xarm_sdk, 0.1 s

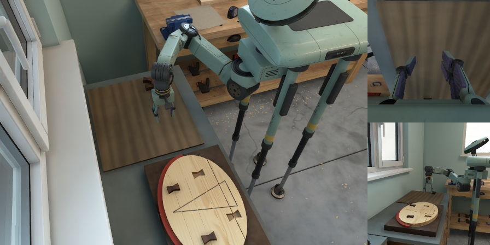R 593 -1 114, 0 1 -100, 100 4 0, 60. Base. Camera 777 874 1097, -20 -62 -76, -96 29 1
arm.set_servo_cartesian([592.7, -1.0, 113.6, -179.8, -0.5, 92.2])
arm.set_gripper_position(425)
base.move(0.0, 0.0, 0.0)

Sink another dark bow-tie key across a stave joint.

arm.set_servo_cartesian([594.3, -61.3, 113.6, -179.6, -0.2, 92.2])
base.move(0.2, 0.0, 0.0)
